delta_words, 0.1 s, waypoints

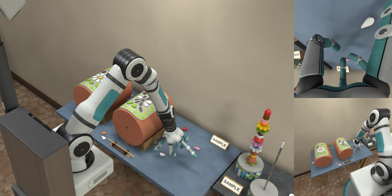R 210 1240 1183, 31 95 -6, 43 -8 90, 33, tips 0 -25 133, 113 -37 129, 15 20 133, -14 20 133, -113 -37 129. Base. Camera 1298, 3 61 79, 100 -4 0

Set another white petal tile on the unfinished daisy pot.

R left 31 down 12 away 8 tipnear 2 ccw 11 tipleft 8 open 1t500500500i500500500m500500500r500500500l500500500 B500501500
